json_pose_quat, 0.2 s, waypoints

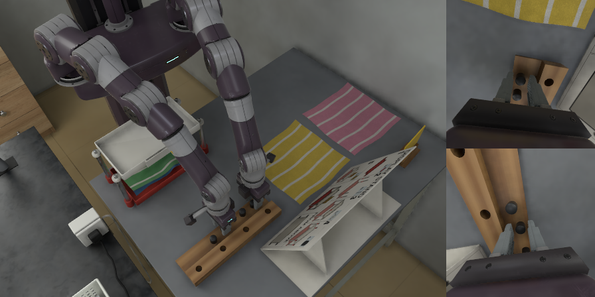R 551 -40 37, 0 0 -100, -99 -12 0, 32. L 535 89 36, 0 0 -100, 99 13 0, 32. Base. Camera 1040 -252 1122, -54 27 -80, 54 84 -8
{"right": {"position": [0.551, -0.040, 0.037], "rotation": [0.002, -0.750, 0.662, 0.002], "gripper": 0.032}, "left": {"position": [0.535, 0.089, 0.036], "rotation": [0.000, -0.660, -0.752, 0.000], "gripper": 0.032}, "base": [0.000, 0.000, 0.000]}

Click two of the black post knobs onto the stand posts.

{"right": {"position": [0.552, -0.040, 0.026], "rotation": [0.004, -0.750, 0.662, 0.000]}, "left": {"position": [0.535, 0.090, 0.025], "rotation": [-0.001, -0.659, -0.752, -0.001]}}
